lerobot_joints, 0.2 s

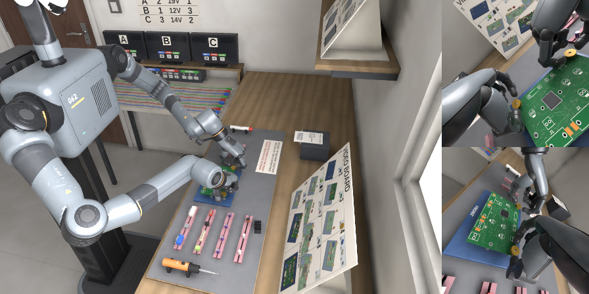R joints 46 36 -68 98 59 -47 -7, 517 40 842, 0 -1 -100, 29 96 -1, 13, tips 17 25 107, 26 66 109, 6 43 74, -13 41 66. L joints 8 46 -39 115 16 -59 44, 518 187 844, 0 0 -100, -98 18 0, 13, tips 17 -25 107, 26 -66 109, 6 -44 74, -13 -40 66. Torso joints 712. Base. Camera 752 -691 1653, -24 75 -61, 96 26 -6
{"right_j1.pos": 45.8, "right_j2.pos": 35.9, "right_j3.pos": -68.0, "right_j4.pos": 98.1, "right_j5.pos": 59.4, "right_j6.pos": -46.7, "right_j7.pos": -6.9, "right_grip.pos": 13, "right_thumb_x.pos": 17.2, "right_thumb_y.pos": 25.5, "right_thumb_z.pos": 107.3, "right_index_x.pos": 25.7, "right_index_y.pos": 66.3, "right_index_z.pos": 108.8, "right_middle_x.pos": 5.6, "right_middle_y.pos": 43.4, "right_middle_z.pos": 74.2, "right_ring_x.pos": -13.2, "right_ring_y.pos": 40.7, "right_ring_z.pos": 66.0, "left_j1.pos": 7.7, "left_j2.pos": 46.5, "left_j3.pos": -39.0, "left_j4.pos": 115.0, "left_j5.pos": 15.5, "left_j6.pos": -59.4, "left_j7.pos": 43.6, "left_grip.pos": 14, "left_thumb_x.pos": 17.0, "left_thumb_y.pos": -25.5, "left_thumb_z.pos": 107.2, "left_index_x.pos": 25.7, "left_index_y.pos": -66.2, "left_index_z.pos": 109.0, "left_middle_x.pos": 5.6, "left_middle_y.pos": -44.1, "left_middle_z.pos": 74.3, "left_ring_x.pos": -13.1, "left_ring_y.pos": -39.9, "left_ring_z.pos": 66.1, "t1.pos": 711.8, "forward.pos": 0.0, "left.pos": 0.0, "turn_left.pos": 0.0}

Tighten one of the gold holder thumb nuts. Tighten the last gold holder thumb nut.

{"right_j1.pos": 53.4, "right_j2.pos": 32.6, "right_j3.pos": -67.8, "right_j4.pos": 87.7, "right_j5.pos": 86.8, "right_j6.pos": -53.8, "right_j7.pos": -44.3, "right_grip.pos": 14, "right_thumb_x.pos": 17.3, "right_thumb_y.pos": 25.3, "right_thumb_z.pos": 107.4, "right_index_x.pos": 25.3, "right_index_y.pos": 65.9, "right_index_z.pos": 108.8, "right_middle_x.pos": 5.6, "right_middle_y.pos": 43.4, "right_middle_z.pos": 74.4, "right_ring_x.pos": -13.3, "right_ring_y.pos": 40.6, "right_ring_z.pos": 65.5, "left_j1.pos": 6.1, "left_j2.pos": 35.1, "left_j3.pos": -38.5, "left_j4.pos": 112.3, "left_j5.pos": -1.9, "left_j6.pos": -75.0, "left_j7.pos": 63.0, "left_grip.pos": 13, "left_thumb_x.pos": 17.1, "left_thumb_y.pos": -24.8, "left_thumb_z.pos": 107.3, "left_index_x.pos": 25.3, "left_index_y.pos": -65.9, "left_index_z.pos": 109.0, "left_middle_x.pos": 5.6, "left_middle_y.pos": -44.0, "left_middle_z.pos": 74.7, "left_ring_x.pos": -13.2, "left_ring_y.pos": -39.9, "left_ring_z.pos": 66.7, "t1.pos": 711.9, "forward.pos": 0.0, "left.pos": 0.0, "turn_left.pos": 0.0}
